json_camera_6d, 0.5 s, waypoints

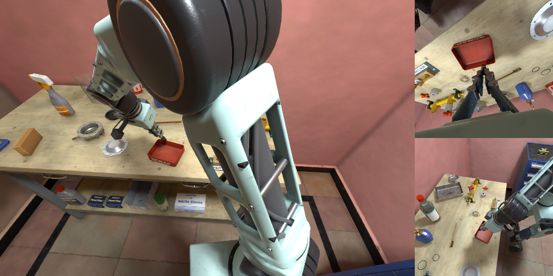R -193 -19 652, 13 35 93, -95 -23 22, 6. Camera 591, 0 -68 -73
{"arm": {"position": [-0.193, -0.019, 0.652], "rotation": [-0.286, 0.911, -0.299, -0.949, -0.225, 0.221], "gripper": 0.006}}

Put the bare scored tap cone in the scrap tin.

{"arm": {"position": [-0.194, 0.010, 0.678], "rotation": [-0.291, 0.914, -0.284, -0.947, -0.233, 0.220], "gripper": 0.004}}
